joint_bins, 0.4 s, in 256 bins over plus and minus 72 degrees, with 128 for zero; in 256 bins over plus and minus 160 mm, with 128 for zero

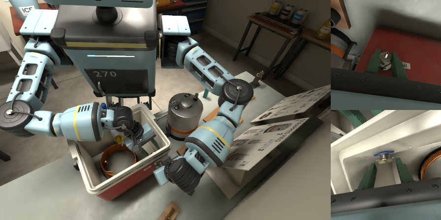R joints 97 6 -96 103 60 -60 79, 388 148 903, 16 47 -87, 44 -82 -36, 45. L joints 105 37 -102 83 117 -84 -110, 458 186 899, -45 -24 -86, 48 -87 -1, 25. Torso joints 457. Base. Camera 703 146 1542, -64 9 -76, 7 100 6

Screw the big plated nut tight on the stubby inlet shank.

133 120 125 125 127 115 129 46 129 106 120 105 127 101 140 1 128 128 128 128
